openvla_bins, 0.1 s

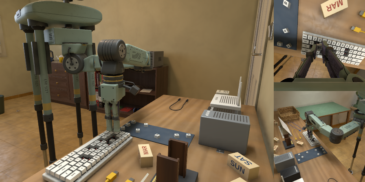R -75 115 617, 0 97 24, -27 23 -93, 15. Base. Camera 1061, 0 -97 -23

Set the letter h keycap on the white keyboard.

117 133 119 129 139 130 23 128 128 128
